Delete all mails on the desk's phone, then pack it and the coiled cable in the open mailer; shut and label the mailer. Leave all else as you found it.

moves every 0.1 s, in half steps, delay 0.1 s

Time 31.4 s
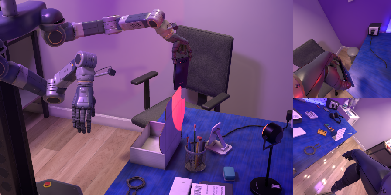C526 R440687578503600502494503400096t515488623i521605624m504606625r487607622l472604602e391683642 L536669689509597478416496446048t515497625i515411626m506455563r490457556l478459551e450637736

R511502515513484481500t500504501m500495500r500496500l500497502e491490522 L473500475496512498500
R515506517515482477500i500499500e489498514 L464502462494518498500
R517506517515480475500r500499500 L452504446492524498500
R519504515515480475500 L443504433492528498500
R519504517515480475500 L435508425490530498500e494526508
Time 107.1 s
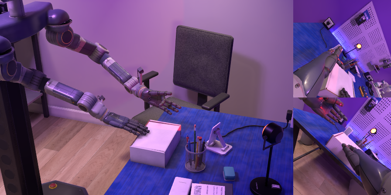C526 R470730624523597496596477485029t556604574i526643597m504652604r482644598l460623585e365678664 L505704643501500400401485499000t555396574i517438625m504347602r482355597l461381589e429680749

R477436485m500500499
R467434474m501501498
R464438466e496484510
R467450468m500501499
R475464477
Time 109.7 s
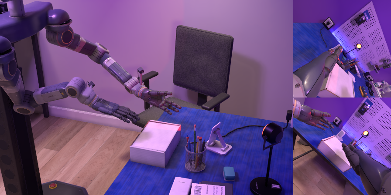C526 R461713616522597496596477485030t556604574i526643597m504653602r482644598l460623585e357701641 L505704643501500400401485499000t555396574i517438625m504347602r482355597l461381589e429680749

Re501538428
Re505532432
Re507524438
Re506518446
Re506510464
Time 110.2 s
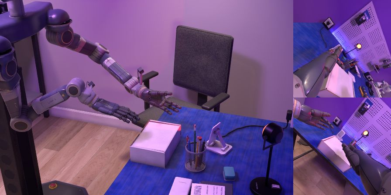C526 R460713616522597496596478485030t556604574i526643597m504653602r482644598l460623585e357709623 L505704643501500400401485499000t555396574i517438625m504347602r482355597l461381589e429679749

hold
hold
hold
B506494506
B516483518
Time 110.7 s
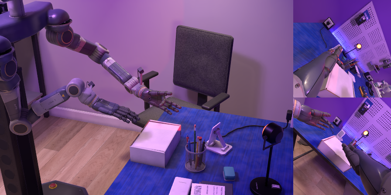C526 R462713616522597496596477487030t556604574i526643597m504653602r482644598l460623585e358709620 L506703644502500400401485498000t555396574i517438625m504347602r482355597l461381589e429680748

B526472530
B532467536
B532466536
B527471531
B517482520
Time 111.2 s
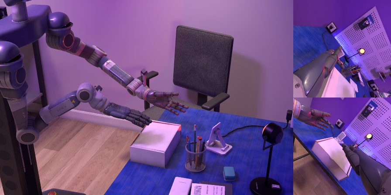C526 R475714607522598500597478497030t556604574i526643597m504653602r482644598l460623585e372709600 L516704640514501401402484486000t555396574i517438625m504347602r482355597l461381589e426680736

hold
hold
hold
hold
hold
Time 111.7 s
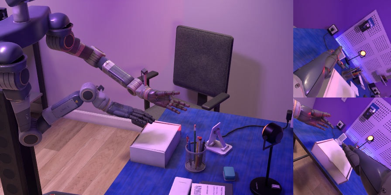C526 R476713608523597499597477499030t556604574i526643597m504653602r482644598l460623585e373709599 L516704642515500401402485485000t555396574i517438625m504347602r482355597l461381589e426679735

hold
hold
hold
hold
hold
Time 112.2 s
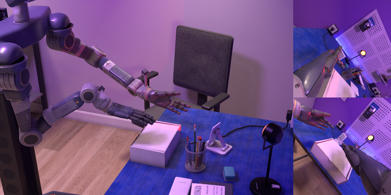C526 R476713608522597500597478499030t556604574i526643597m504653602r482644598l460623585e373709598 L516704641515500401402485485000t555396574i517438625m504347602r482355597l461381589e426679735

Rt501500500
Rt514488507i499494507m500497504r500500501
Rt522462524i497485515m500485513r501493507l501498503
Rt508432541i495470523m500470519r503483514l504496505
Rt470413543i496470520m500467517r504472519l508490511
Rt441420526i498478512m500469510r503477514l510484514
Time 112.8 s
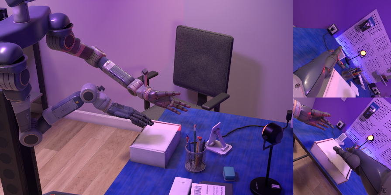C526 R476713608522597500597478499056t575555607i523621617m504630619r484632609l463620589e373709598 L516704641515500401402485485000t555396574i517438625m504347602r482355597l461381589e426679735

Rt449451508m500482504r502483508
Rt472476497r501489504l504492506
Rl501497502
R500498492500500498500t496506500i500494501m500493500r501490501l501495503 L498498500502502498500i500471501l500496496
R511492470500502492500t498516501i500488501m500487500r500486501l501491505 L498494502506506492500i506432485
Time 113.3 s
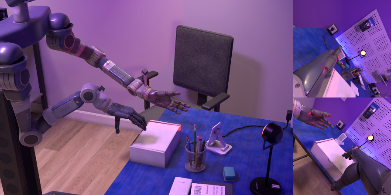C526 R476713608523597500597477499096t517489623i521606624m504606625r487608621l471605602e373710598 L516704641515501401402485485000t555396574i517438625m504347602r482355597l461381589e426679735

R523486445499504484500t499516501i500487501m500487500r500487500 L498492506513510489500i508426472
R532482423497504478500t499513500i500488500m500488500r500488500l501494503 L496490508517516483500i508455477
R536478412497504474500t500513500i500488500m500488500r500488500l501490503 L496486510519520479500i505484488
R538476406499504472500t500513500i500489500m500488500r500488500l501489503 L496486510521520479500i503493493
R538476406499506470500t500513500i500488500m500488500r500488500l500489502 L498486510521518479500
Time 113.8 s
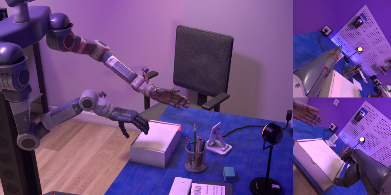C526 R485708589540592497592460496058t515512624i521585626m504586625r487586622l473590608e374711591 L516702644503513401400501498027t555396574i526360602m504347602r482355597l461377585e433667739

R540478408497506470500t500510500i500488500m500488500r500488500l500487500 L496486510521520479500
R540478408497504472500t500509500i500488500m500488500r500488500l500489500 L496488510521520479500
R540478406497504472500t500498500i500499500m500499500r500494500l500491500 L496486510519520477500
R540478406497506472500t500504499i500496499m500499500r500494500l500493500 L496488510519520477500
R540478408497506472500t500503500i500496500m500495500l500497500 L496488510521520479500
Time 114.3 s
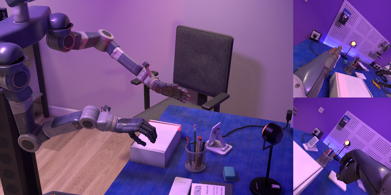C526 R497702563562578493578438494034t515523624i521572626m504572625r487570622l473573610e380711591 L515700647489533406404520518029t555396574i527356597m504347602r482355597l461377585e439656740

R540478408497506470500t500505499i500495499m500497499l500497500e554492500 L496488510521518479500
R540478406497506470500t500499500i499500500m500499500l500499500e558490495 L494490508521520479500
R540478408497506472500t500501500i500499500m499500500l500498500e563486485 L494492508521520479500
R540478408497506472500t501507499i500496500m500497500e567484477 L496494508521520479500
R536478414497504472500t500501500i500499500m500497500e567480475 L494498508521520479500
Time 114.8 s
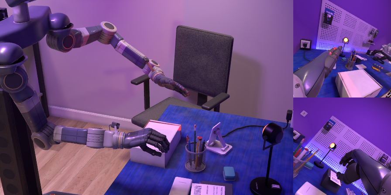C526 R509696537579560487559420491026t515527624i521567625m504569625r487567622l472569609e397707588 L513698650482553418415533540029t555396574i527356597m504347602r482355597l461377585e443646739

R527482429497504478500t500504500i500498500 L494500508521518479500
R518486453499504484500t499496501i500502500 L494500510519518477500
R509492478 L492504510519520477500
Ri500501500 L494508508521520479500
Rt500499500 L494510508521520479500
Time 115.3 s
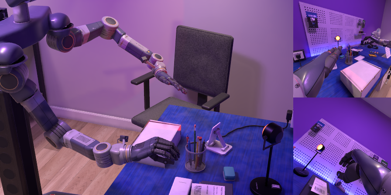C526 R516692524587547484546412491024t515527624i521566625m504567625r487567622l472569609e406704585 L512701654481574435434539564029t555396574i527356597m504347602r482355597l461377585e446640737

L494512508521520479500
L492514508521520479500
L492514508521520479500
L492514508521518479500
L492516508521518479500
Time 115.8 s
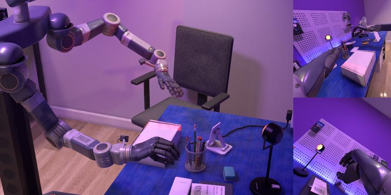C526 R516692524587547484546412491024t515527624i521566625m504567625r487567622l472569609e406704585 L511705656486587452454537581029t555396574i527356597m504347602r482355597l461377585e448635735

L492516508521520477500
L492514508521520477500
L492514508521520479500
L492514508519518481500
L492512504515514485500
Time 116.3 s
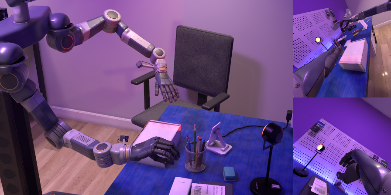C526 R516692524587547484546412491024t515527624i521566625m504567625r487567622l472569609e406704585 L510710660499596472477527593029t555396574i527356597m504347602r482355597l461377585e450631733

L494506504511510488500
hold
hold
L498500500500500500500
hold
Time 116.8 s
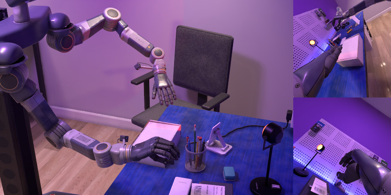C526 R516692524587547484546412491024t515527624i521566625m504567625r487567622l472569609e406704585 L509711661504597478484523596029t555396574i527356597m504347602r482355597l461377585e450630733

L498498498
R496496500
hold
R498498500
hold
hold
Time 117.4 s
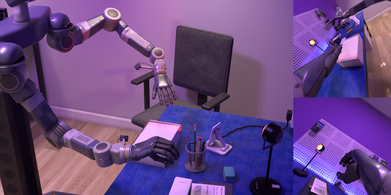C526 R516692524587547484546412491024t515527624i521566625m504567625r487567622l472569609e406704585 L509711661504597478484523596029t555396574i527356597m504347602r482355597l461377585e450630733

R502524498t500501500r500499500l500499500
R508552498t501506499i500498500m500499500
R512578499t500501500i500499500
R516590497t500504499i500499500
R520594497t500498500
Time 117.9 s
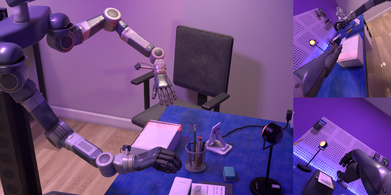C526 R519708524587547484546412491020t515530624i521565625m504566625r487566622l472568609e407703584 L509711661504597478484523596029t555396574i527356597m504347602r482355597l461377585e450630733

R524588495
R532566493498502500500t500497501
R540540492
R540518494500500500500
R536504494
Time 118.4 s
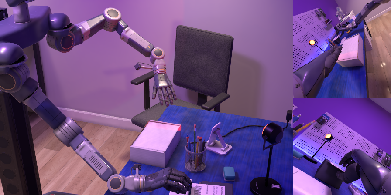C526 R529723522587547484546411491022t515528625i521565625m504566625r487566622l472568609e419696577 L510711661504597478484523596029t555396574i527356597m504347602r482355597l461377585e450630733

R526500493
R518498495
R508498498
hold
hold
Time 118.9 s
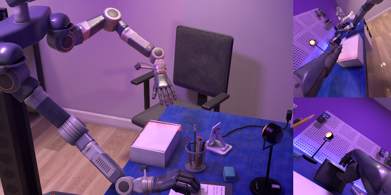C526 R533724521587547484546412491022t515528625i521565625m504566625r487566622l472568609e423693573 L509711661504597478484523596029t555396574i527356597m504347602r482355597l461377585e450630733

Rt500505500i500497500m500496500r500496500l500495500
Rt500506500i500496500r500495500
Rt500506500i500496500m500496500r500495500l500494500
Rt500505500i500496500m500496500r500495500l500494500
Rt500505500i500496500m500496500r500495500l500494500
Rt500505500i500496500m500495500r500495500l500494500
